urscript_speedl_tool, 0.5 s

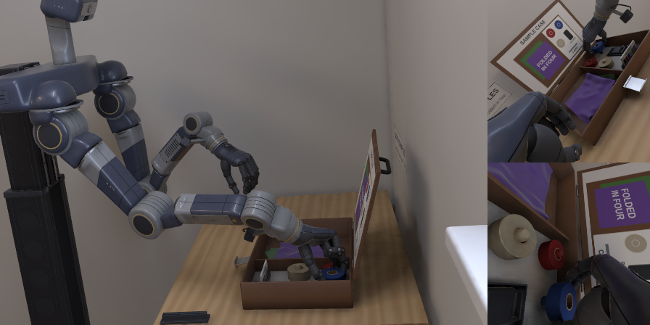R 137 634 1347, 40 86 -30, 68 -6 73, 49, tips 15 12 124, 24 76 126, 6 76 125, -11 43 56, -22 41 51. L -62 533 1736, 13 99 -10, -78 17 60, 20, tips 15 -29 124, 21 -65 125, 4 -64 125, -12 -65 121, -27 -67 109. Base. Camera 696, -3 25 97, 99 10 0

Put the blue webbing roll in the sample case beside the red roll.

speedl(in_tool([0.023, -0.003, 0.039, 0.00, 0.00, 0.00]), a=5) # right
rq_move(164) # right
set_thumb([0.000, 0.000, 0.000]) # right
set_index([0.000, 0.000, 0.000]) # right
set_middle([0.000, 0.000, 0.000]) # right
set_ring([0.000, 0.000, 0.000]) # right
set_little([0.000, 0.000, 0.000]) # right
speedl(in_tool([0.000, 0.000, 0.000, 0.00, 0.00, 0.00]), a=5) # left
rq_move(200) # left
set_thumb([0.000, 0.000, 0.000]) # left
set_index([0.000, 0.000, 0.000]) # left
set_middle([0.000, 0.000, 0.000]) # left
set_ring([0.000, 0.000, 0.000]) # left
set_little([0.000, 0.000, 0.000]) # left
set_base([0.000, 0.000, 0.000])
